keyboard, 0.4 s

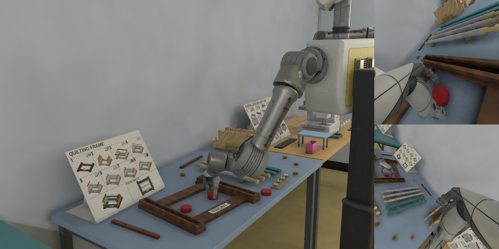R 641 205 2113, 0 100 0, -98 0 20, 104, tips 9 -10 133, 25 112 135, 6 113 135, -11 113 131. L 102 716 1638, 0 100 0, 25 0 -97, 61, tips 12 -12 134, 26 -89 136, 7 -90 136, -11 -44 71. Base. Camera 739, -1 22 98, 100 3 0

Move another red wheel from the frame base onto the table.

L> f2
